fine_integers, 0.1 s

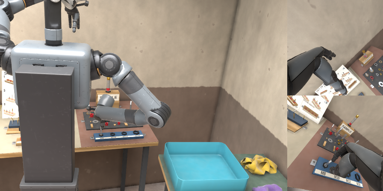R 360 -199 82, 2 1 -100, 100 -6 2, 8, tips 17 28 124, 25 61 124, 6 44 75, -13 40 67. L 608 -20 575, 0 0 -100, -100 0 0, 96, tips 17 13 122, 29 -106 123, 6 -107 125, -18 -107 121. Camera -1084 -203 875, 92 -13 -38, -11 -99 9
36016,-19876,8247,22808,21525,279,759,1658,2834,12388,2479,6109,12399,560,4377,7460,-1310,4019,6665,60773,-1984,57515,-22219,22205,-16,9600,1685,1263,12196,2906,-10597,12349,560,-10689,12459,-1799,-10703,12099

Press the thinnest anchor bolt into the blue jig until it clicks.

35806,-20025,7408,22883,21575,42,991,1731,2819,12384,2479,6609,12499,560,4383,7385,-1312,4019,6677,60970,-2078,57449,-22219,22210,8,9600,1684,1263,12196,2906,-10597,12349,560,-10689,12459,-1799,-10703,12099
